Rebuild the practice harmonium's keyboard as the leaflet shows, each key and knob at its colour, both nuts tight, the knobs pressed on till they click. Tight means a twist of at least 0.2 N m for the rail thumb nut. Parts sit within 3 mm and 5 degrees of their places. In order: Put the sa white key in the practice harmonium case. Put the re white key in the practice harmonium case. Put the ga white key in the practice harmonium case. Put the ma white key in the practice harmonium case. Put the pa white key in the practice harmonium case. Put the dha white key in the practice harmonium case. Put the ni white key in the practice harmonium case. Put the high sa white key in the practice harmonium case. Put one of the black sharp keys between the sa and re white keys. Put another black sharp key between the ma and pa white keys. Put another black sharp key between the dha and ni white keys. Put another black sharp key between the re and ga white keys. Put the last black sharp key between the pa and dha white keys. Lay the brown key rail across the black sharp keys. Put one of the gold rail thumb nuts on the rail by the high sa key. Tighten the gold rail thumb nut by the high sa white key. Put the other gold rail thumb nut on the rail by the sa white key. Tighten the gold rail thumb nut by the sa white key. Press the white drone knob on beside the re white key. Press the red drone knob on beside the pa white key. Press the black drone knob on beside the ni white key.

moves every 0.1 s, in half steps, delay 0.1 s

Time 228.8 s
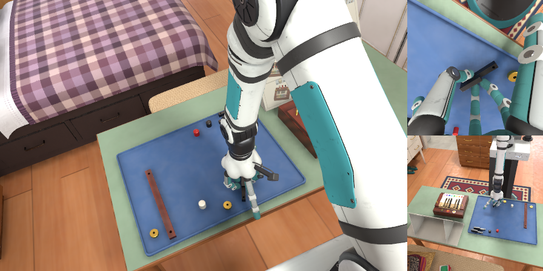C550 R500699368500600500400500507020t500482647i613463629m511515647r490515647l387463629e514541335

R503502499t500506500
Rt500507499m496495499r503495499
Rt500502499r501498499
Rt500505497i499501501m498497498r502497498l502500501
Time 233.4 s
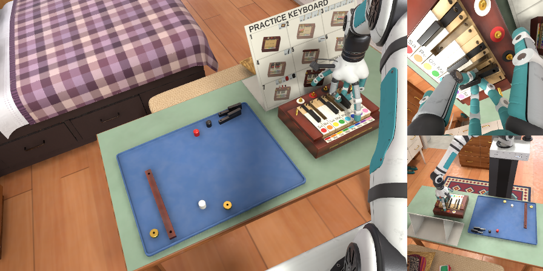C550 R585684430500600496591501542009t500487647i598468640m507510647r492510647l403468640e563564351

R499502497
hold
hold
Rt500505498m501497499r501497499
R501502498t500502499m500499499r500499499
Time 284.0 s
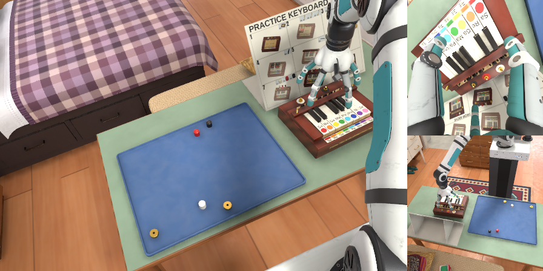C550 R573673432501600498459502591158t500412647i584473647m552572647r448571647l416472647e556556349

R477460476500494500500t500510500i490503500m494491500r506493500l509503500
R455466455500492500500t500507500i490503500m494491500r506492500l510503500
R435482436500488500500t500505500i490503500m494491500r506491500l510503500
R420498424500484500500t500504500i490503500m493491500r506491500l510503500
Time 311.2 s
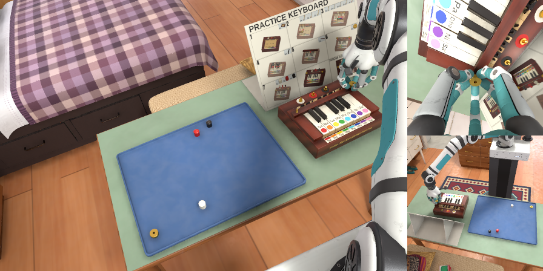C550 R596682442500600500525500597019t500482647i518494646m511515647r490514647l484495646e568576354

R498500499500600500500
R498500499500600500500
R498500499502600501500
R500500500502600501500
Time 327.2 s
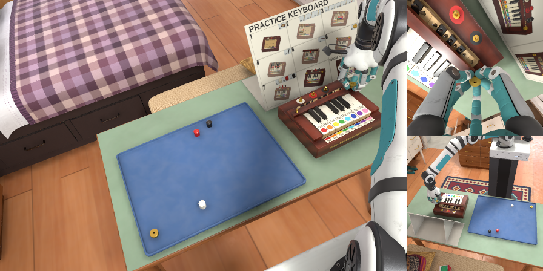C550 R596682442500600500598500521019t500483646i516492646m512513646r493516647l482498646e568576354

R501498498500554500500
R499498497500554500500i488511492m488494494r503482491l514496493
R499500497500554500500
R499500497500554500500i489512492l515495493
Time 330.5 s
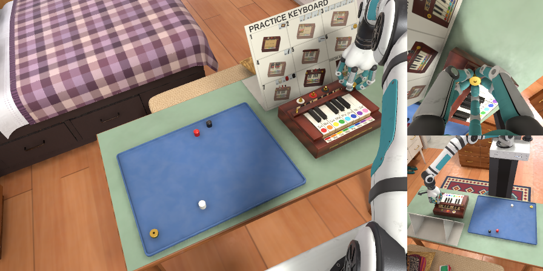C550 R596681442500600500501500400023t500481647i517491647m514514647r489516647l482494647e568576354

R470448478501476498500t500495500i505500500m502505500r497504500l495499500
R444456461500456500500i505501500m501504500
R420478445499436502500m499503501l498499501
R403496434500422500500i502502500
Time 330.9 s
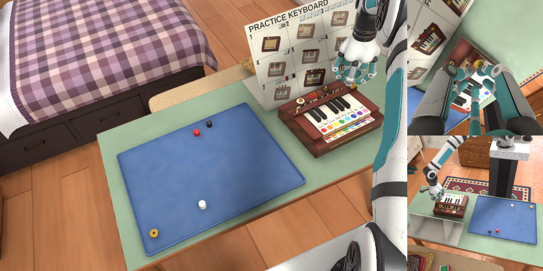C550 R587671436500600500527500404032t500476646i522491646m516518646r486519647l477493646e562558349

R398502432500418500500
R397502429498418499500
R398504430497418501500
R398504430499418502500
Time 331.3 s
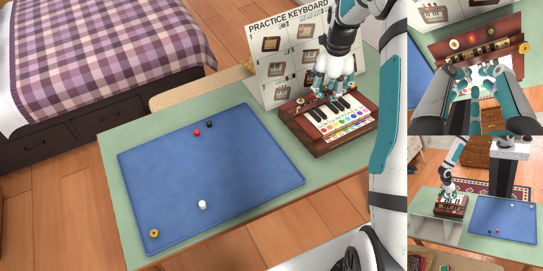C550 R567671423501600501573500432033t500476646i523493646m515520647r486520647l477492647e553546343

R400506431499418502500
R400506431499418502500
R400508431500418500500
R400508431498418499500
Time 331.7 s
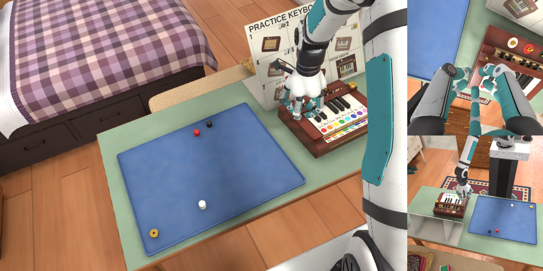C550 R542672406500600501600500497033t500476646i523493646m514520647r486520647l477492647e540535335

R400508431497418501500
R400510431499418502500
R400512431499420502500
R400512431499420502500
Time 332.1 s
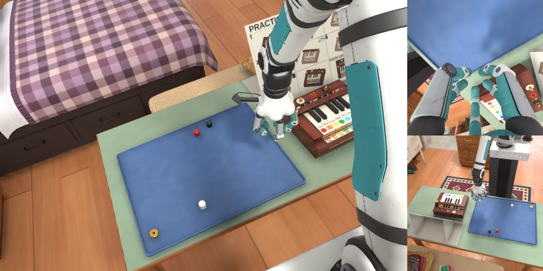C550 R522674392501600501586499550033t500476646i523493646m514520647r486520647l477492647e532532330

R400510431499418502500
R400510431500418500500
R400514431500418500500
R400514431497418501500
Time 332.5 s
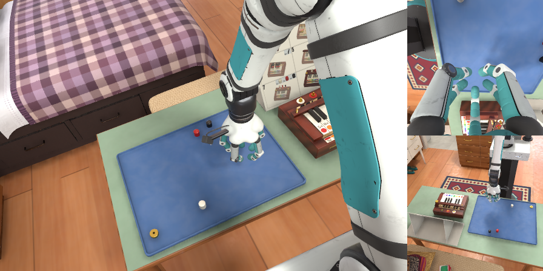C550 R497676375501600501533499595033t500476646i523493646m514520647r486520647l477492647e517529323

R400514431497420501500
R401516434499420502500
R401518434499418502500
R400518433499418502500
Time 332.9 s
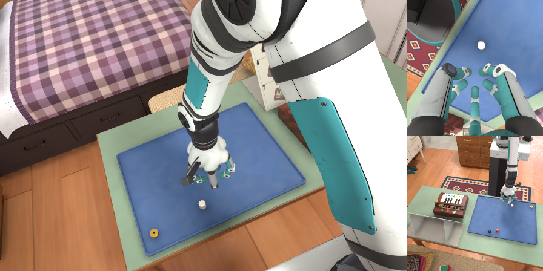C550 R475679360501600501470500596033t500476646i523493646m514520647r486520647l477492647e505531317

R400516433499420502500
R402518432497420501500
R403518434499420502500
R409520436499424502500
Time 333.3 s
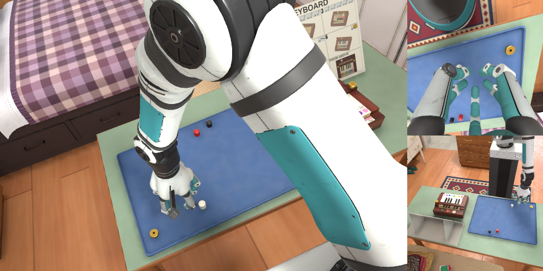C550 R452683345501600500420500560033t500476646i523493646m514520647r486520647l477492647e492535310

R422520446499436502500
R443524460499452502500
R470532478499474502500
R490530492500490500500
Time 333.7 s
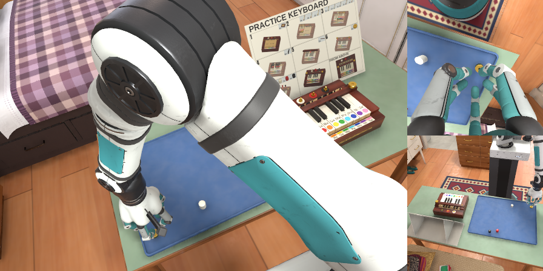C550 R436688335500600501402500520033t500476646i523493646m514520647r486520647l477492647e483541307

R500516500
hold
R502500501499502502500
hold
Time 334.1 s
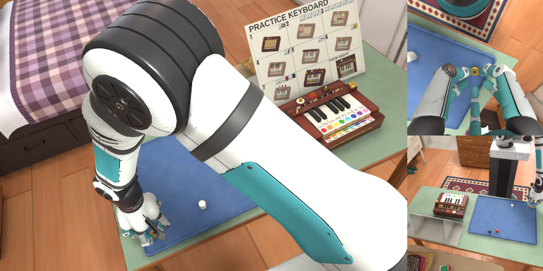C550 R436691334501600500402500518033t500476646i523493646m514520647r486520647l477492647e482542307

hold
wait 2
R504502501
hold
hold
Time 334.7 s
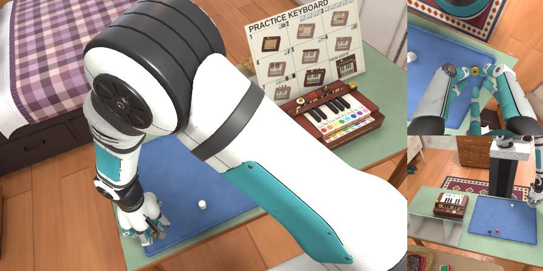C550 R436691334500600500402500518033t500476646i523493646m514520647r486520647l477492647e482543307

hold
R503512499
R503524499
R503532499
R504536500
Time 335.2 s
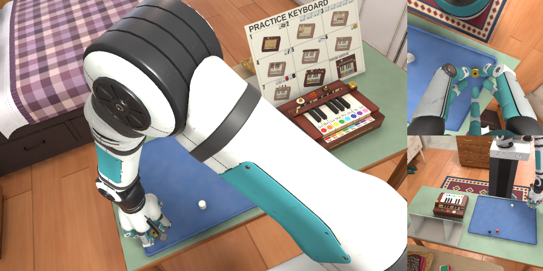C550 R436695334500600500402500518033t500476646i523493646m514520647r486520647l477492647e480545308

R504530500
R503522499
R503512499
hold
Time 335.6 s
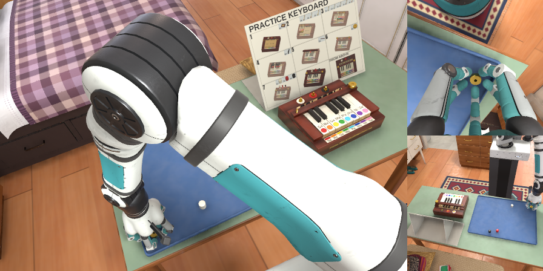C550 R436700334500600500402500518033t500476646i523493646m514520647r486520647l477492647e478549310

hold
hold
Rt500503500i497501500m497497500r502497500l503501500
Rt500505500i496501500m497495500r503496500l505502500
Ri496501500m497495500r503496500
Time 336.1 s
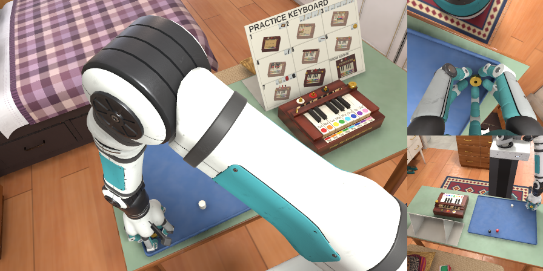C550 R436701334500600500402500518028t500478646i521493646m513518647r487518647l479493647e478549310

Rt500505500i496501500m496495500r503495500l505502500
Rt500505500i496501500m496495499r503495500l505502500
Rt500499500i496501500m499499499r501499500l501500500
Rt500502499i499500500m497497498r502498499l502501499
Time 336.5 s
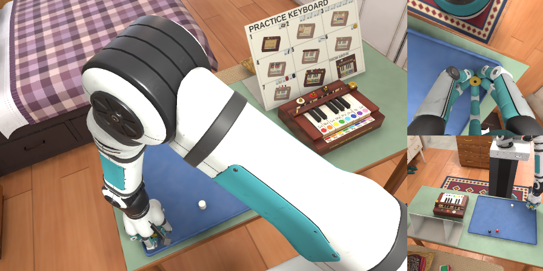C550 R436700334500600500402500518023t500481647i518494647m512516648r489516648l482494648e478549310

Rt500505497i494502497m494492496r505493496l508502496
Rt500510495i490503494m491488493r508489493l513504493
Rt500511494i487505492m490486491r510487491l515505491
R502490501t500511495
R500472500t500510495r509488492l514505492
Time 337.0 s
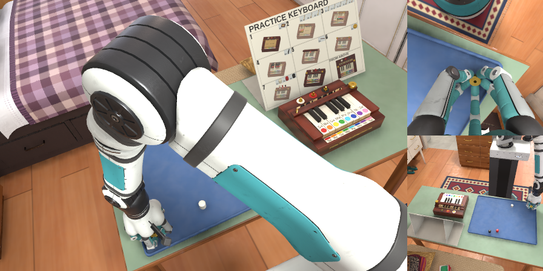C550 R436700334500600500402500518020t500482646i517494646m511514647r490514647l483494646e478548310

R510454506500496500500
R528442517500490500500
R549446534500482500500
R573460554500472500500
